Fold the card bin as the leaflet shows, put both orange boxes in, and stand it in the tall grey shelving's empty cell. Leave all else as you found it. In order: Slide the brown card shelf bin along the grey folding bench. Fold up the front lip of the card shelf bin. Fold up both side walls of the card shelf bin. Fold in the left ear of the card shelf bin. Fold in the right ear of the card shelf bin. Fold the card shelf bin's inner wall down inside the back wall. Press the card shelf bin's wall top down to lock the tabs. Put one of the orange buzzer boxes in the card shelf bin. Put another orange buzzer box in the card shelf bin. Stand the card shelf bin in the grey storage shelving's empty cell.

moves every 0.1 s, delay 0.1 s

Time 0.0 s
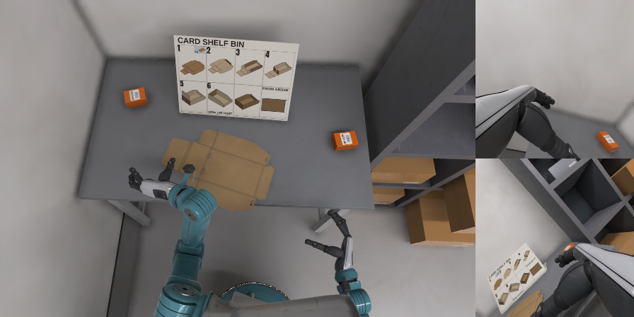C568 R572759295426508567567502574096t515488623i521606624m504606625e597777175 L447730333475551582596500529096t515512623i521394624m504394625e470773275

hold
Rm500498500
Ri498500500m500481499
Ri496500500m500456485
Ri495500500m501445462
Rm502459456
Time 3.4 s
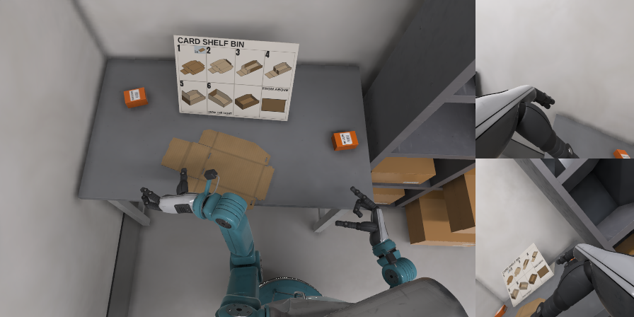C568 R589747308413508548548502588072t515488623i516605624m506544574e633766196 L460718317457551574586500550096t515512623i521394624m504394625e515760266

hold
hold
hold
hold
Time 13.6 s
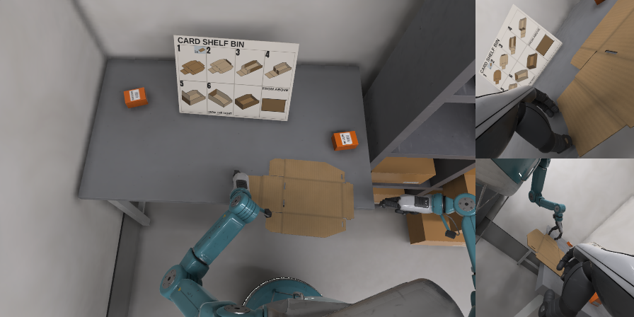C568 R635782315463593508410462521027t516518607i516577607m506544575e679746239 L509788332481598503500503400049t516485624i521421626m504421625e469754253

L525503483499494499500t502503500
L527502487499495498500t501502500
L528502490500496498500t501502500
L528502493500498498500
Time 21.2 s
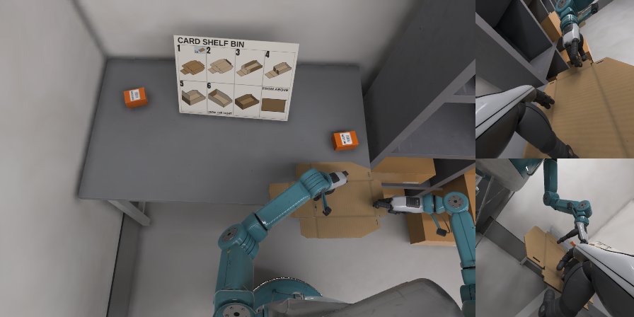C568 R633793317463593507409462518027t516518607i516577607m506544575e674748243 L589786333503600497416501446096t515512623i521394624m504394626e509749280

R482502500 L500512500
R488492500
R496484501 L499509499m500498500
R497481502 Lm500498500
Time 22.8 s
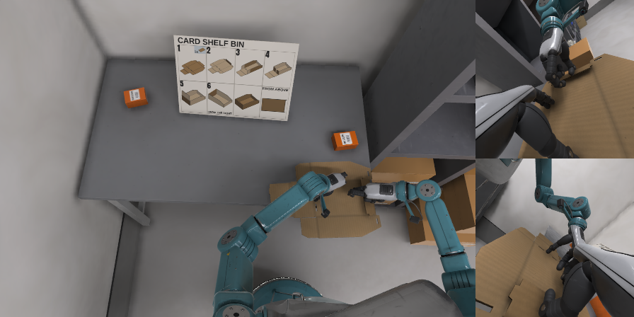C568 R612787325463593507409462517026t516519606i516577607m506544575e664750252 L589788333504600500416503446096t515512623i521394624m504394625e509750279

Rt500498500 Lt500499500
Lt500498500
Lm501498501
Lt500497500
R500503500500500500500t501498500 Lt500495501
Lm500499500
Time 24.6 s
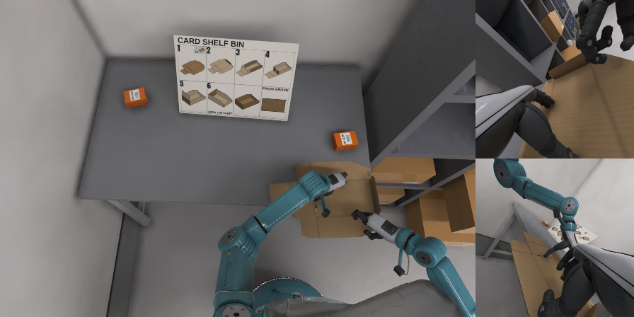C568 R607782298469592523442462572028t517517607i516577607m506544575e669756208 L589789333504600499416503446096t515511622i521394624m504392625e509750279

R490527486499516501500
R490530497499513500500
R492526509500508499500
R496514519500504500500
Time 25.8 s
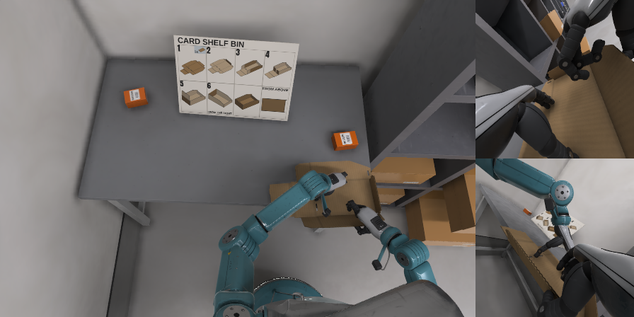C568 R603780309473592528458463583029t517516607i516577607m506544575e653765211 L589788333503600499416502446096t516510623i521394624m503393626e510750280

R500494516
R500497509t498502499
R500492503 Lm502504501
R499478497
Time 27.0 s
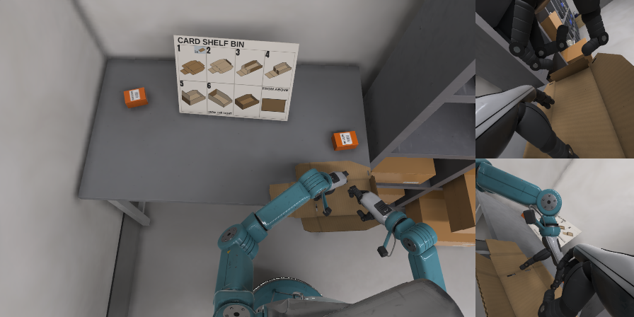C568 R601766315473592527455463581028t516517607i516577607m506544575e652765226 L589785332503600498416501446096t515512623i521394624m505394625e509749280

hold
R499501501498499500500 L500495502499498500500t500496501i500509501m499505500
R498502503494498499500 L499482506498494500500t500491501i500515501m499511500
R498503505492496498500 L498475510497489500500t500490501i500515501m500513500
R498504506491495498500 L496481512494485500500t500487500i500506500m500513500
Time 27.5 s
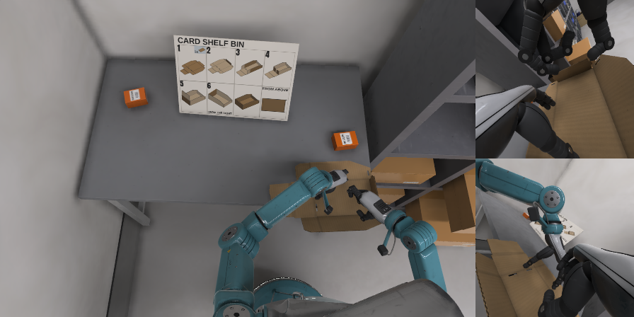C568 R601766315473593523454466582028t516517607i516577607m506544575e652765229 L589781334503600497418500443092t515508624i521403625m504399625e510748282

R497504506490496498500 L495490514493483500500t500495500i500504500m500505500
R497504506490496498500 L494495515493483500500t500495500m500504500
R497505506490496498500 L493496516493483500500t500494500i500505500m500502500
R497506506490496498500 L493496516493483500500t500499500i500501500m500501500
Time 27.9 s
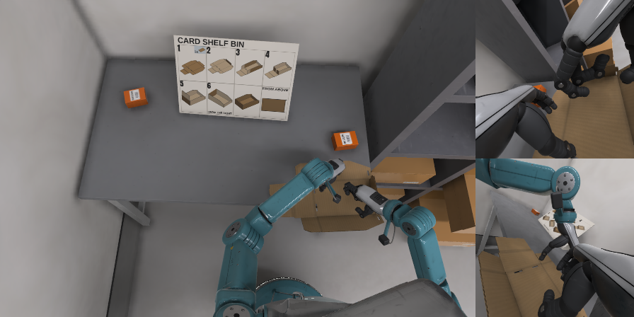C568 R600768317475596508448480583028t516517607i516577607m506544575e653762239 L586775339505599488434494425072t516498624i521411625m504410625e513745284

R497508506490496498500 L493497516493483499500t500499500m500501500
R497511506491495497500 L493497515493483499500
R497515505492496498500 L493497515493483500500
R498520503495498499500 L493497515493483501500
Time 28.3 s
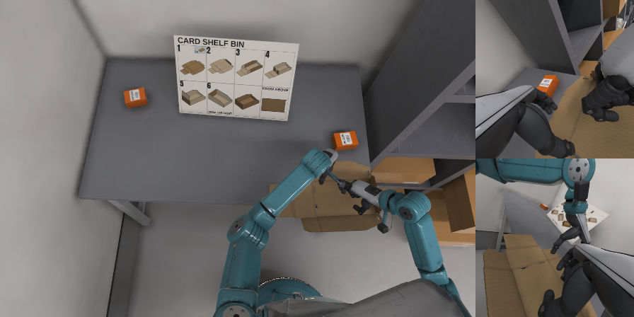C568 R598772319479597492442494581028t516517607i516577607m506544575e652760247 L584774345510597479455486412068t516495624i521413625m504412625e516742286

R499523501497499499500 L494497515493483500500
R500523501 L493497515493483500500e504485510
R500521500 L493497514493484500500e500483511
R500517500 L494497511495488500500e501487508
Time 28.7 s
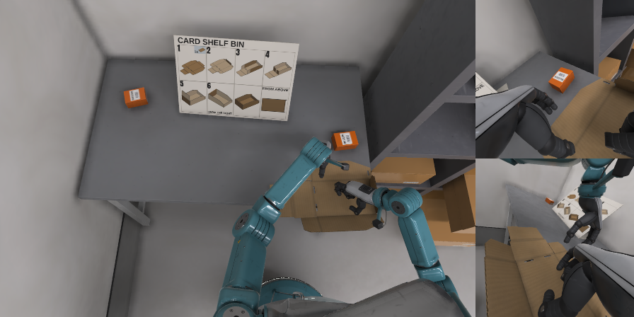C568 R598781320480597486440499580028t516517607i516577607m506544575e651760248 L581772352516594471478475406068t516495624i521413625m504412625e520737290

R500512500 L497498507497492500500
L499499503
L500500501500499500500
hold
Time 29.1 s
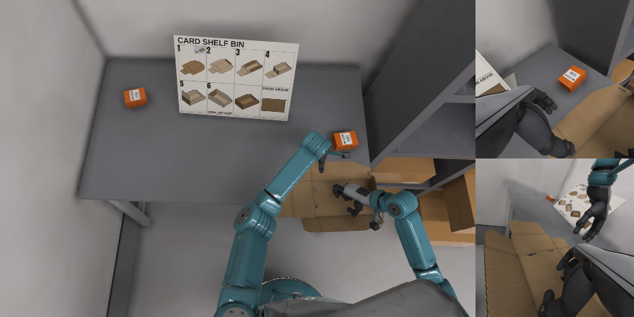C568 R598786320480597486440499580028t516517607i516577607m506544575e650761246 L579771355520593469491470405068t516495624i521413625m504412625e520733292

hold
R500508500 L500508500498500500500e499497502
R500515500 L499515501497501500500e498495503
R500517500 L499518503497501500500e501496503
R501513500501500500500 L499517502497500500500e502496503
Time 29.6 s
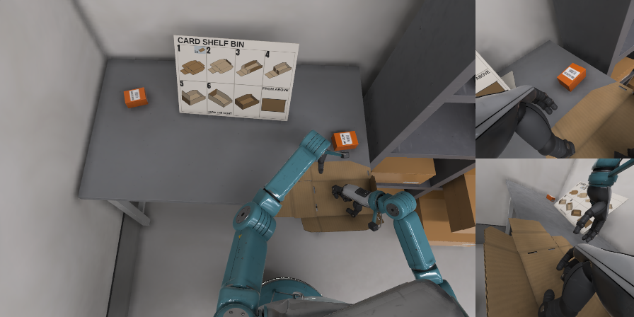C568 R598790320480597486440499580028t516517607i516577607m506544575e650761245 L579775355520592466491468406068t516495624i521413625m504412625e520732293

R501507500506500500500 L500512501498500500500e501495503
R500502499512500499500 L500506501499500500500e500495502
R500502498515500499500 L500504500499501500500
R500502499514500500500t499500500 L500504499
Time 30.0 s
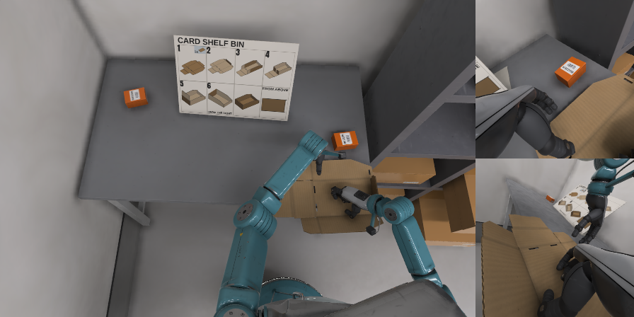C568 R598792320480598495440492579028t517517607i516576607m506544575e650762240 L579780355520591463490465407068t516495624i521413625m504412625e521730294

R500502499509500500500 L501504494499500500500
Ri499500501 L500504488
Rt498500500 L500504485
R500503501499500500500 L500504486
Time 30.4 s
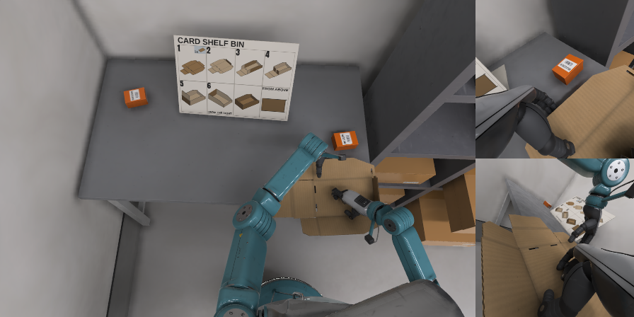C568 R598792320481598508440481578028t517517607i516576607m506544575e651764234 L579781353520590462490463407068t516495624i521413625m504412625e519732293

R500504501494500500500 L501503491
R500506502488500500500e494498516
R501507502485500500500
R501508501485500500500i499502502 L500499499501500500500
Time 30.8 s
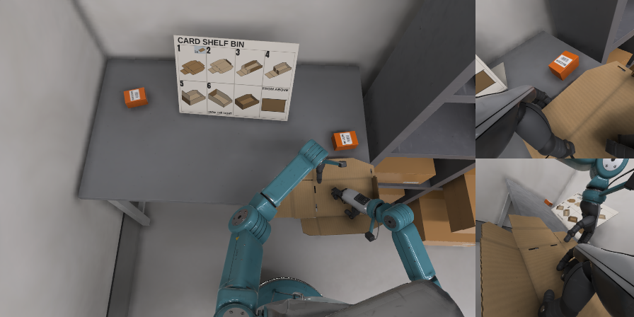C568 R598792320480598501440487579027t516517607i516575607m506544575e650763238 L579782349520590462490464407069t516495624i521411625m504412625e517736291

R501507500490500500500 L501495495506499500500i501502501
L502491489512497500500i501503501
R502507499497500499500t501500500i499504504 L502487482515497499500
R502508499i499505504 L503487478516497499500i500507500
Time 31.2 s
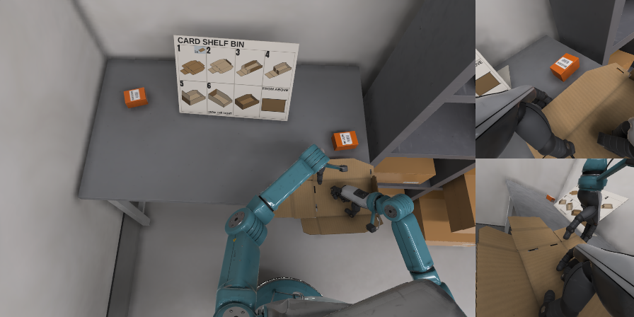C568 R598792321479597489440496580026t515517607i517574606m506544575e649762243 L579781347520593471492472404070t516495624i521407625m504412625e514739289

Ri498506504 L504489476516497500500i500508500
Ri498507504 L504492475515497500500i500508500
L503496478512498499500i500507501
Ri498508504 L502499484509499499500
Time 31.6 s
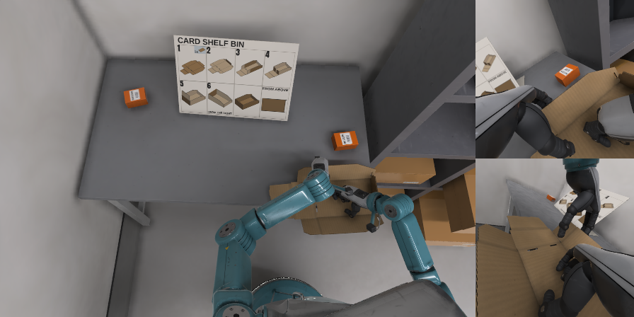C568 R598792320479597488439497579026t516517607i517574606m506544575e649762243 L580776339522597495498495400069t516495624i521411625m504412625e507747283

L502500491505499500500i500506501
Ri498509504
hold
Ri497509504
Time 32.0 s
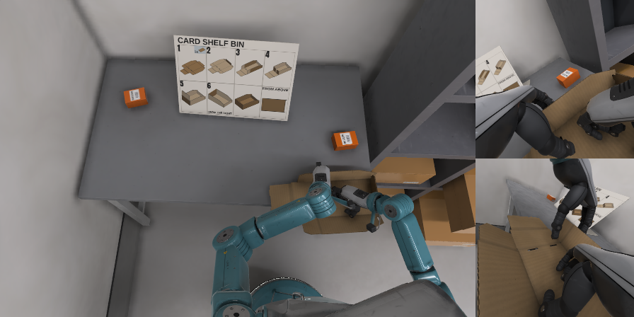C568 R598792320479597488439497580026t516518606i517574607m506544575e649762243 L581776335522597503500504400068t516495624i521412626m504412625e505750279

Ri497510504
L501501502e498497503
Ri497511504 L500505514498501500500
L499510526497501500500i500505500
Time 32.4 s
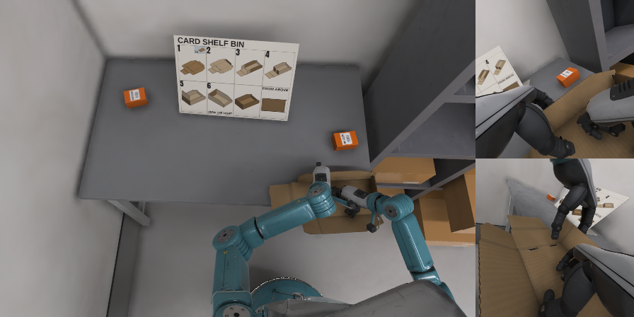C568 R598792320479597488439497580027t516518606i516575608m506544575e649762243 L581776335522597503499503400067t516495624i521413626m504412625e505749281

Rt500499500 L499518527497501500500
R501504499t499500500i499505502 L499523523499501499500i500502499
R501487499499501500500t500504500i500498500m500500498 L500518515501502497500i500500499
R502468498500503500500t500507499i501493498m500500497 L499508508503503495500
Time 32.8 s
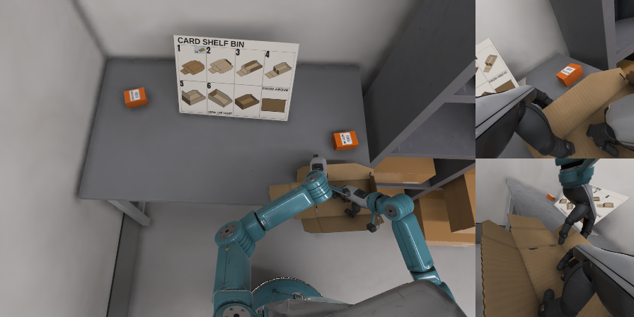C568 R598792320480597487440498580029t516518606i516579609m506544575e649762243 L580783345522597499498499400066t516495624i521416626m504412625e507747282

R505462496504508502500t501510498i502487496m500500497 L498502504503503494500i500497500
R508471492506513504500t500507498i501491497m500500497 L499502503503503494500i500496500
R509481490507515505500t500493501i500504500m500500502 L500503504503503494500
R510487491508516505500i499507501 L500503504503503493500
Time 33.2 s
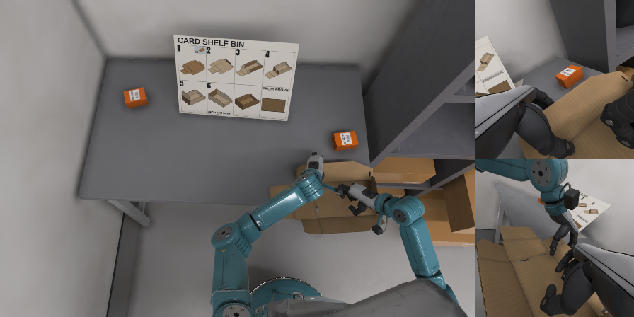C568 R600779319476597495449492586015t517527605i517569606m506544571e651762240 L580785347530595502494504400067t516495624i521414625m504412625e504749281

R510491491508516505500 L499502504503503493500
R509493490508515505500 L500502503503503494500
R509493490508515505500 L503502503503503494500
R509493491509516505500 L505502503502503494500
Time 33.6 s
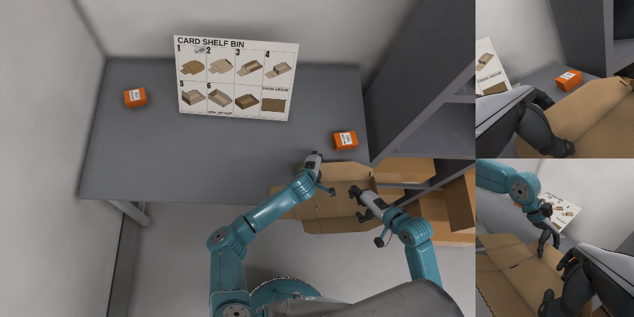C568 R604774315469594515474476594027t517517607i516576607m506544574e649766222 L581786349540592504489509401068t516495624i521412625m504412625e500750278

R509494491509516505500 L511501502502502496500
R508494491508515505500e482503466 L517501501501501498500
R509494491508515504500e487500468 L521500500
R508494491508515504500e489498470 L521499500
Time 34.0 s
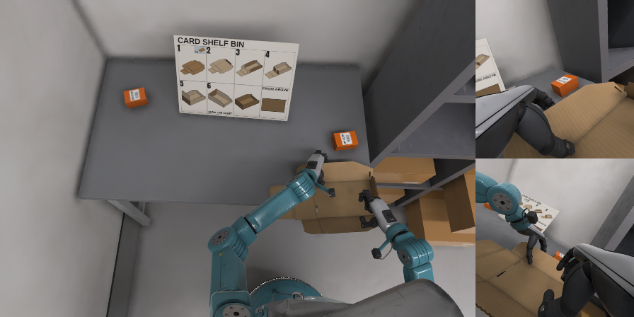C568 R608771312467588534499463593028t517517607i516576607m506544574e642767208 L587786350545589505487512402068t516495624i521412625m504412625e505751279

R506495492506513504500e489497475 L517499499501500499500
R504497495504509503500e490498483 L512500499
R502498498503504501500e494499491 L506501499500500500500
L502500500
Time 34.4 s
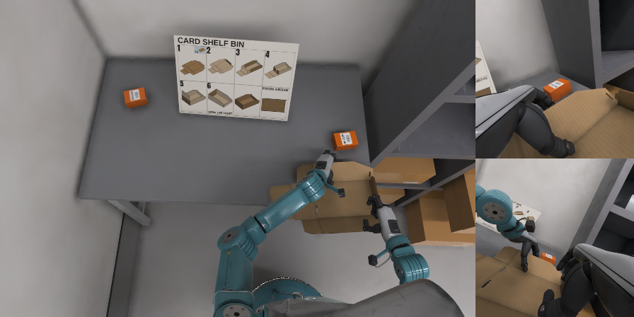C568 R611769309470584546515457589028t517517607i516576607m506544574e639767200 L593786350545589505487513402068t516495624i521412625m504412625e509750279

hold
hold
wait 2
Rt500499501i500503501m500500501
Rt501490509i499515506m499504513
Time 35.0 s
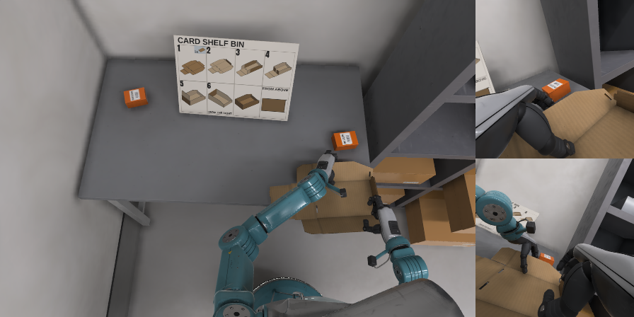C568 R611769309470583547516456588028t517517607i516576607m506544574e638767200 L593786350545589505487512402068t516495624i521412625m504412625e509750279

Rt501475513i501534506m498525534
Rt500460507i504543500m498564538
Rt498457492i506536494m499578520
Rt496471488i504521493m500558501
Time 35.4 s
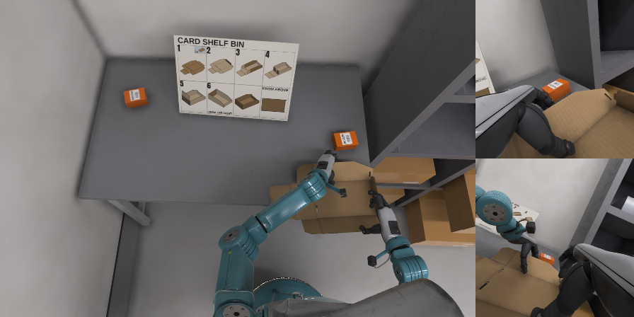C568 R611769309470583547516456588096t517478617i519621611m504600617e638767200 L593786350545589505487512402068t516495624i521412625m504412625e509750279

Rt498486490
Rm500511495
Rt501498497
R500506499t500504504i500494505m500498503e505498498 L500500499
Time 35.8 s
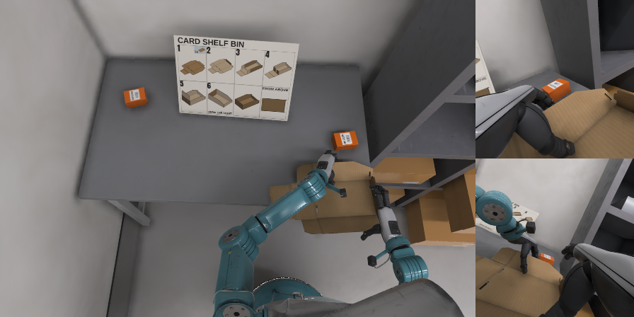C568 R611769309470583547516456588096t515464608i521630607m504628609e638767200 L593786350545589505487512402068t516495624i521412625m504412625e509750279

R501517499t500507505i500495503m500497502e510496494 L499499497
R502523500t500502501i501497502m500498501 L499499495500499500500
R501522503500499500500t500503502i500497502m500499501 L499499495
R500513506t500511506i500491505m500495502 L499497494500499500500
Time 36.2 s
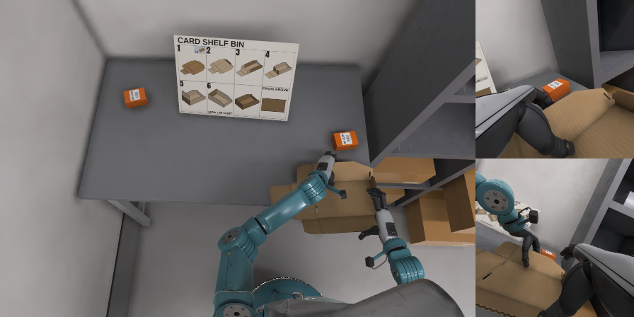C568 R611776309470583547516456588096t515468610i521625611m504626611e641766198 L593786348545589506488513402068t516495624i521412625m504412625e509751279

R499502508t500501502i500501500m500500501 L500494493
R499494509498499500500t500505503i500497502m500498501 L501492491
R499493510496499500500t500499500i500501499m500501500 L501492490i500501501
R499493511496499500500t500497498i500502499 L501492491i500502501
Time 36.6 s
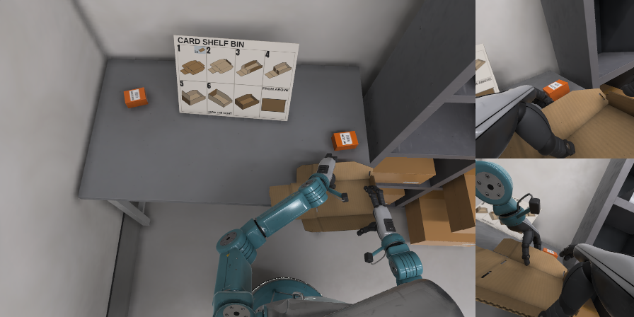C568 R611776313469584545514457589096t515472613i521622613m504624613e642766201 L593783345545589506489513401069t516495624i521410625m504412625e508752277

R499493512495498500500 L501493490e496500500
R499493513495498500500t501497498 L501493489i500504500
R498494514495498500500 L501493488
R498495515494498500500 L501494487
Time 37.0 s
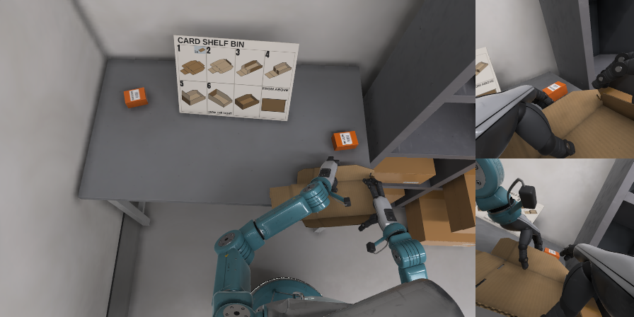C568 R610774317468587538512464593096t514467610i521624612m504624613e644767211 L593780341545589506489513401068t516495624i521411625m504412625e506752277

R499496516494498500500 L501495486i501503501
R498498515495498500500t501501501 L501497487
R498499513496498500500 L501498488i501504501
R498499511496499500500t501502501 L501498490
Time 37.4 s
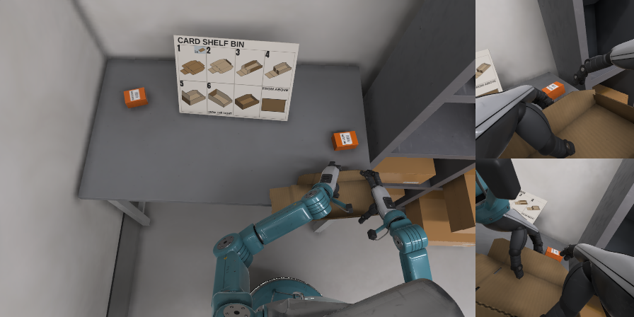C568 R610772323467590529509472596096t515468611i521624612m504624613e645767223 L593778336545589506489513401069t516495624i521410626m504412625e505754275

R499500509497499500500 L501499492i500505500
R499502506496499500500 L501500495
R498504504493497500500t502503502 Li501506500
R497506503491496500500t502504503 Li501506500
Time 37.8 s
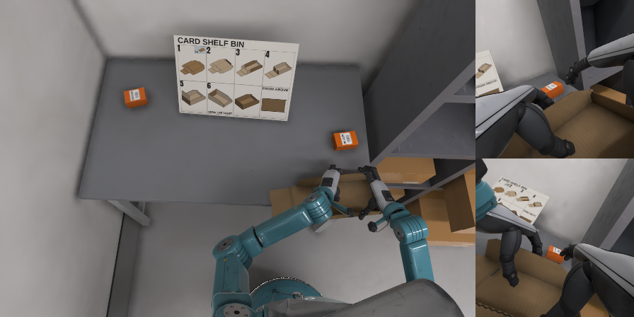C568 R609773326467592522506479597096t515467610i521624612m504624613e645767229 L593777333545589506489513401068t516495624i521411626m504412625e505755273

R497506503490496500500 L501500499
R497506503490496500500t501504503
R497507503490496500500
R498506503492497500500
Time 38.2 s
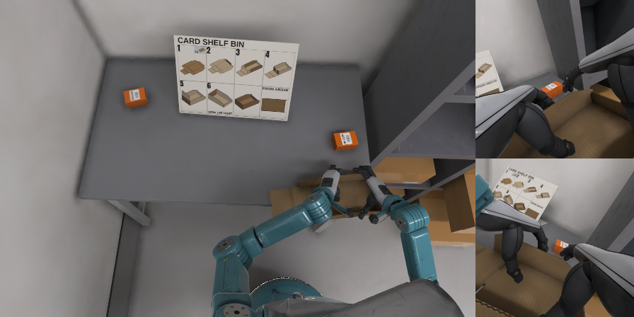C568 R608775327466594506500493600096t515467611i521624612m504624613e646765237 L593777333545589506489513401068t516495624i521411625m504412625e505755273

Rt501504502 Li500506500
hold
hold
R501500499t499502501i500497502m500499502 Li501506500
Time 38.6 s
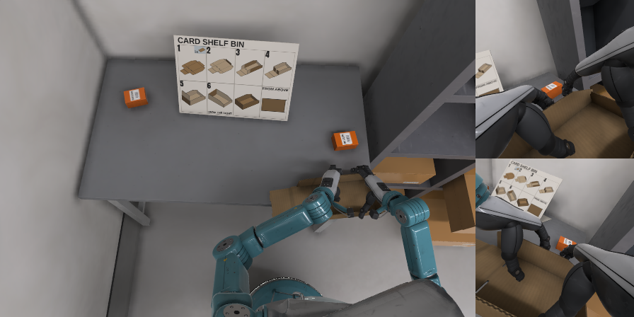C568 R608776327466594500498499600096t516467610i521624612m504624613e647763241 L593777333545589506489513401068t516495624i521411625m504412625e505755273

R502499498t499501500i500491506m500493506
R502500499t499501501i500495504m500497503
Rt500505504i500499500m500501499
hold
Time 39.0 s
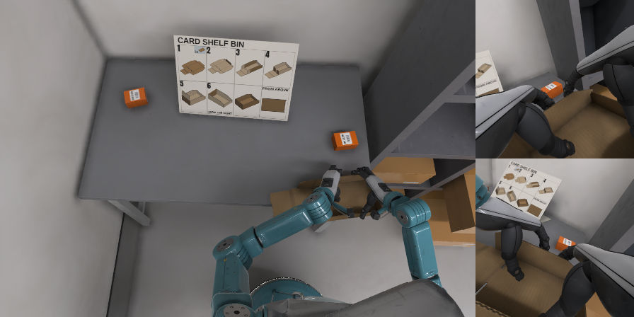C568 R608776326466594501498498600096t515467610i521618616m504620617e647763240 L594777333545589506489513401067t516495624i522414625m504412625e505755273

Rt500508505i500499500m500499499 Li500503500
Rm500498501
Li500502500
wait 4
Li500502501
hold
hold
hold
